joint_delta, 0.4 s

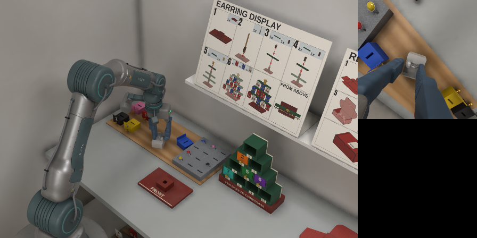R joints -14 29 98 -2 52 -15, 576 132 41, 2 -3 -100, -51 86 -3, 32. Torso joints 26. Base. Camera -416 -935 1277, 57 54 -62, 69 -72 0

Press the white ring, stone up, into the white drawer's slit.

R509490489524532463500 B500500500
